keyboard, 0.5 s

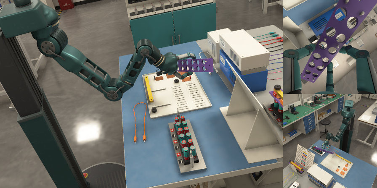R 117 610 1083, 84 32 45, 8 -88 47, 63, tips 0 -51 152, 31 18 150, -29 17 151. Base. Camera 880, -10 57 82, 98 18 0

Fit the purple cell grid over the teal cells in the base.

> d22 r30 s74 i19 e24 x15
